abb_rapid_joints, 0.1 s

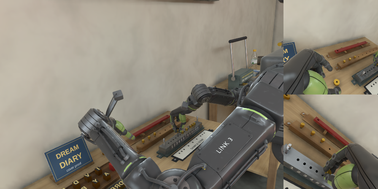R joints 49 17 -66 110 16 -98 68, 467 -4 73, 4 0 -100, 100 1 4, 2, tips 16 37 124, 24 53 125, 6 57 125, -10 42 56, -22 41 51. L joints 23 63 -11 95 107 -67 8, 469 304 183, -16 -69 -70, -97 23 0, 24, tips 15 -19 124, 15 -75 125, 6 -43 75, -10 -40 66, -21 -39 60. Torso joints 431. Base. Camera -66 756 538, 67 -68 -29, -73 -68 -8
T_ROB_R: MoveAbsJ [49.3,16.6,-65.7,109.8,15.9,-97.8,67.8], vmax, fine, tool0;
T_ROB_R: g_MoveTo 2.5;
T_ROB_R: Set_thumb [15.5,37.4,123.9];
T_ROB_R: Set_index [24.1,52.8,125.4];
T_ROB_R: Set_middle [6.4,57.0,124.9];
T_ROB_R: Set_ring [-10.4,42.4,56.1];
T_ROB_R: Set_little [-21.8,41.5,51.3];
T_ROB_L: MoveAbsJ [23.3,63.1,-11.0,94.5,107.4,-66.8,8.4], vmax, fine, tool0;
T_ROB_L: g_MoveTo 24.5;
T_ROB_L: Set_thumb [15.2,-19.4,124.2];
T_ROB_L: Set_index [15.2,-74.5,125.2];
T_ROB_L: Set_middle [6.1,-43.3,74.5];
T_ROB_L: Set_ring [-9.6,-40.0,66.4];
T_ROB_L: Set_little [-21.3,-39.0,59.8];
Set_torso [430.8];
Set_base [0.0,0.0,0.0];

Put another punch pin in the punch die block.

T_ROB_R: MoveAbsJ [48.7,16.6,-66.1,109.4,15.3,-97.0,67.9], vmax, fine, tool0;
T_ROB_R: g_MoveTo 0.0;
T_ROB_R: Set_thumb [17.0,47.3,120.8];
T_ROB_R: Set_index [22.7,47.9,123.6];
T_ROB_R: Set_middle [6.1,51.2,122.2];
T_ROB_R: Set_ring [-10.6,42.7,55.7];
T_ROB_R: Set_little [-21.1,40.6,52.1];
T_ROB_L: g_MoveTo 24.8;
T_ROB_L: Set_thumb [15.2,-18.6,124.3];
T_ROB_L: Set_index [15.0,-74.7,125.2];
T_ROB_L: Set_middle [6.1,-43.3,74.8];
T_ROB_L: Set_ring [-10.1,-40.0,66.4];
T_ROB_L: Set_little [-21.1,-39.0,60.0];
